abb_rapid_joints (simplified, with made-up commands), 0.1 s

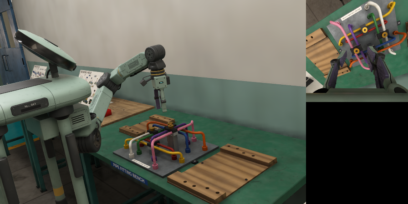R joints -40 116 56 106 53 111 125, 563 -143 244, 0 0 -100, 44 90 0, 56. Torso joints 604. Base. Camera -290 -1213 652, 58 77 -27, 77 -62 -13
MoveAbsJ [-39.8,115.8,56.1,106.5,53.3,110.8,124.6], v10, fine, tool0;
g_MoveTo 56.5;
Set_torso [603.9];
Set_base [0.0,0.0,0.0];

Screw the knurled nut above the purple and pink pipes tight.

MoveAbsJ [-43.1,118.6,53.0,107.3,49.0,111.1,117.8], v200, fine, tool0;
g_MoveTo 60.2;
